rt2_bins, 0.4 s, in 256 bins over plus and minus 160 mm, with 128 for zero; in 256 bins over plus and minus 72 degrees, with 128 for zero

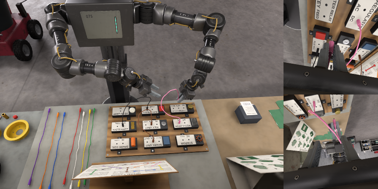R 471 293 295, -1 77 -64, -100 -5 -5, 44. L 454 437 188, 3 -36 -93, 100 4 2, 10. Base. Camera 1060 174 1032, -61 3 -79, 5 100 0

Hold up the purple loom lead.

0 129 78 121 96 101 169 152 109 168 77 119 129 153 255 128 128 128
